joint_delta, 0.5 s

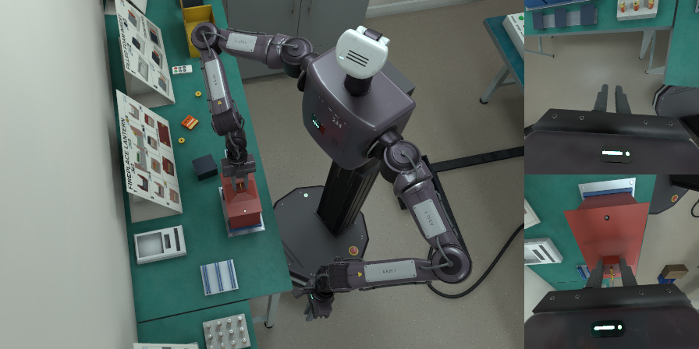R joints 77 60 -99 128 -56 -18 85, 371 -121 193, 15 31 -94, -91 41 -1, 29. L joints 84 76 -113 114 -49 -31 -88, 450 359 156, 37 13 -92, -42 -86 -29, 13. Torso joints 912. Base. Camera 780 498 1748, -28 -35 -89, -80 60 2

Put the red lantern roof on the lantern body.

R484496493487518489482471 B500500500
